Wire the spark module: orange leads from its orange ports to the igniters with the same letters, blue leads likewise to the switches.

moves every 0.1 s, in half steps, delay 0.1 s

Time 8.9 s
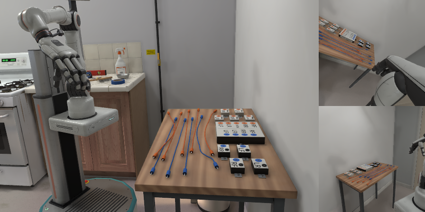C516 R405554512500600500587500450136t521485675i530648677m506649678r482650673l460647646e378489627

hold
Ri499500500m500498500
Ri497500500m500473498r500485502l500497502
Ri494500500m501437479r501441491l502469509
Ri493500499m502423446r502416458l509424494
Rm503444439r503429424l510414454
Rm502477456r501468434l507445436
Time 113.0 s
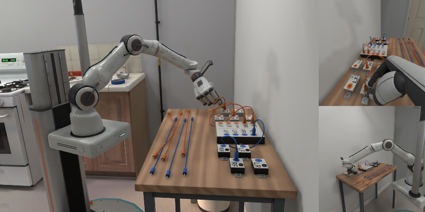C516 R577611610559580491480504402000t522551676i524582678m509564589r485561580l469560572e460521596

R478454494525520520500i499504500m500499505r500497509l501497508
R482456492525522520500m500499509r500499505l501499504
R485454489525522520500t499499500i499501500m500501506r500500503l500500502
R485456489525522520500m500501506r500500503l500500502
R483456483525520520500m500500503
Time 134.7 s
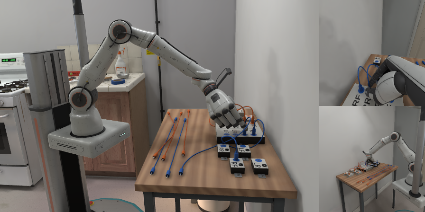C516 R579609510559580487483497402000t522551676i523582678m509563599r486556588l470556579e456506556

R475480503499498503500t498493500i499506500m500498506r500500503l500499502
R463466500493492509500t500498500i500502500m499500503r500500503l500500502
R457456494487486520500t500501500i500499500r500500503l500500502
R457450485483482526500r500500503l500500503
R463450478483480526500
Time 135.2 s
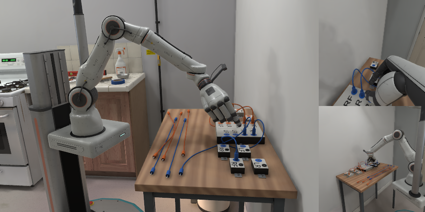C516 R570600509549586485493487401007t521546676i522587678m508562606r486557593l469556583e446500556

R464456469483480526500
R460462464483480526500
R457470463482480524500
R457478461482480524500
R454488460483480526500
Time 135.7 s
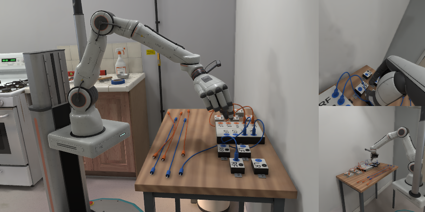C516 R558591500531593478518472406007t521546676i522586678m508562606r486557593l469555584e436495555

R452492457483482526500
R453494458480480525500
R453498458480480525500
R451500459482482524500
R452498461482482524500
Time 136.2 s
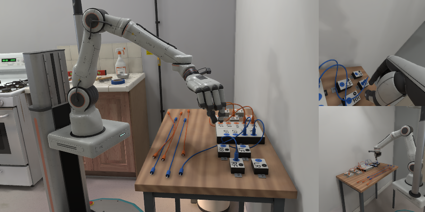C516 R545590488512593466543464417007t521547676i522586678m508562606r486557594l469555584e429493553

R452498461483480526500i501500500
R454500460483480526500
R453502458482482524500
R451502459482482524500
R450504460483480526500i499500500
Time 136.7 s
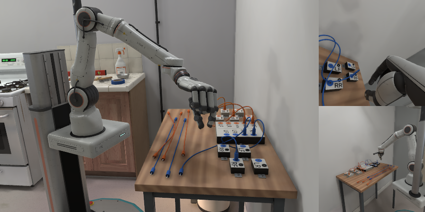C516 R531591476497588452567466434007t521546676i523586678m508562606r486557594l469555584e422491552

R452506461483480526500
R455514462482480524500
R455520462482480524500
R455528464482482524500
R457538468481482527500
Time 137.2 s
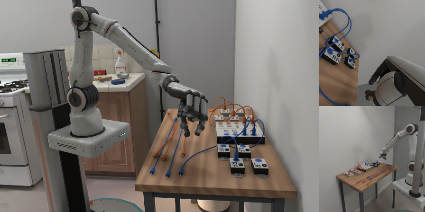C516 R518595465488576436585475454007t521546676i523586678m508562606r486557594l469555584e419490551

R464548474483480526500
R470554478482480524500
R476560482482480524500
R479562485482480524500
R486556491487486520500
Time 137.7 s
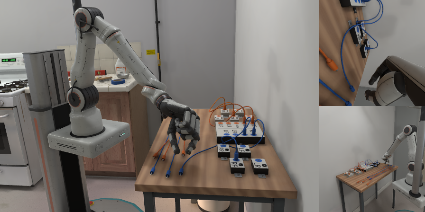C516 R511609458484560422596492474007t521546676i523586678m508562606r486557594l469555584e426493546

R492546497492492512500
R497528499496496506500
R497510499
hold
hold
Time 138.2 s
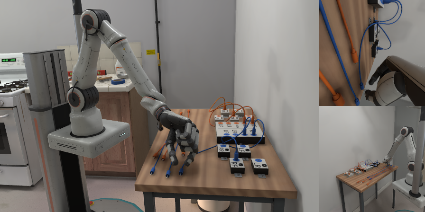C516 R510616457484556419598497478007t521546676i523586678m508562606r486557594l469555584e431495543

R498498501
hold
R499498503
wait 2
R500512500
R502524499499502498500
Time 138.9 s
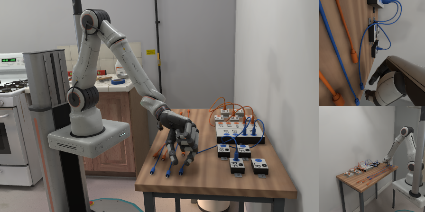C516 R510617457484556419598497478007t521546676i523586678m508562606r486557594l469555584e432495543

R500530500
R500526500
R498520501
R497512499500500500500m499500500
hold
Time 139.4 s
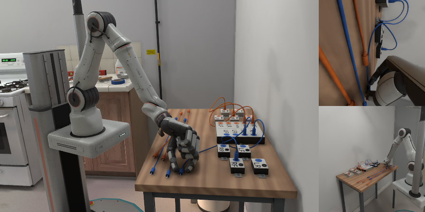C516 R510623457483556419597496477006t519547676i522586678m508562606r486557594l469555584e437498540

R496504500
Rt503500500i501500500
Rt503499501
Rt503502500i501498500
Rt502504500i501496500
Rt501505500i500496500
Ri500495500m501500500
Rt501504500i500494500
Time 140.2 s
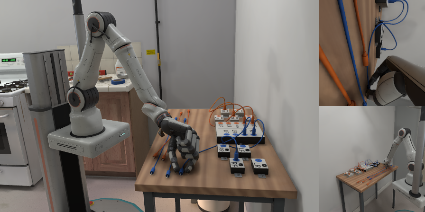C516 R510623457484556418597496477002t520550677i523585679m508562606r486557594l469555584e437498541

Rt501505500i500493499
Ri501492499
Rt502500500i501494499
Rt502507498i502489497m500500498r500501499l501500499
Rt503514495i503482494m500499495r500500496l501501496
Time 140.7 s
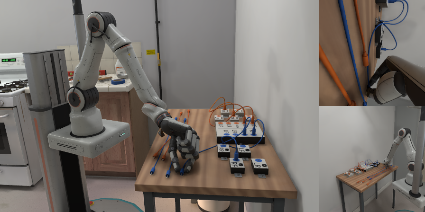C516 R510623457484556418597496478000t520552677i522582679m509562605r486557593l470555584e437498540

Rt503520493i504477491
Rm500500495r500500496l501501496
Rt503519493i504477491m500500495r500500496l501501497
Rr500500496l501501497
Rm500500496r500501496l500501497
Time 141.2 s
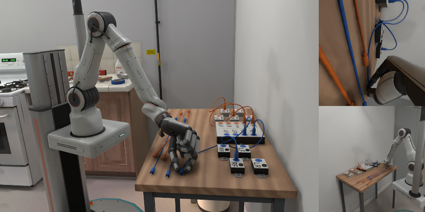C516 R510623457484556418597496477000t520554676i522581679m509562598r486557587l470557578e437498540

Rm500500496r500501496l500501497
hold
R496502500t503518494i504478492m500500496r499501496l500501497
R496488500503502501500t503517495i504479493m500500496
R496468500506504498500t503516495i504480493m500501496r499501497l500501498
